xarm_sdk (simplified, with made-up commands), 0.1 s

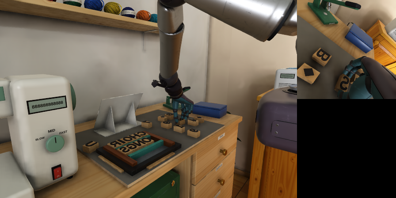R 532 -171 795, 1 0 -100, -1 -100 0, 38, tips 15 19 124, 24 73 125, 6 72 125, -10 40 64, -21 39 58. Base. Camera 63 521 1062, 69 -70 -20, -72 -70 -1
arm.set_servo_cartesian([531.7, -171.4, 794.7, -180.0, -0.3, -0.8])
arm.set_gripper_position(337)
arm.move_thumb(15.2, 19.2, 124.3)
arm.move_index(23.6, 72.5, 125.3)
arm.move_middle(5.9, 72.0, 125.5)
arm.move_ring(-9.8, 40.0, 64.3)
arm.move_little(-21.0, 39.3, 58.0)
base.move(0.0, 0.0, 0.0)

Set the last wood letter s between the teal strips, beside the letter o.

arm.set_servo_cartesian([531.6, -171.1, 797.2, -180.0, -0.3, -0.8])
arm.set_gripper_position(204)
arm.move_thumb(16.1, 31.1, 122.7)
arm.move_index(22.6, 66.5, 124.3)
arm.move_middle(5.9, 65.0, 123.5)
arm.move_ring(-9.8, 40.0, 61.3)
arm.move_little(-20.0, 39.3, 55.0)
base.move(0.0, -0.2, 0.0)
